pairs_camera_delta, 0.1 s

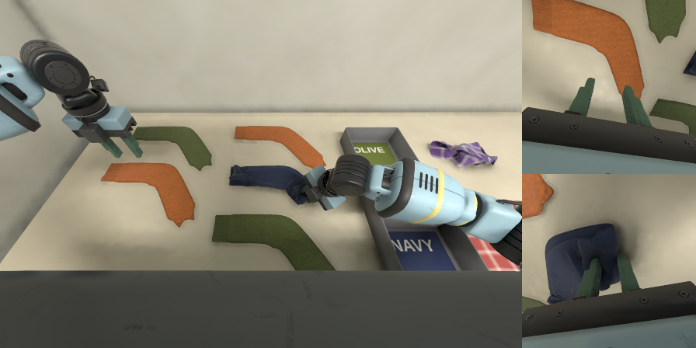R 148 66 603, -21 30 93, 52 84 -16, 26. L -343 -56 489, 0 58 81, 100 -1 1, 43. Base. Head 0 54. Camera 1347, 0 -59 -81

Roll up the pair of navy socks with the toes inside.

R: position x=-1 y=-1 z=+2 rotation rx=+0.0 ry=+0.0 rz=+0.1 grip=-10 | L: position x=+0 y=+0 z=+0 | base forward=+0 left=+0 turn_left=+0.0
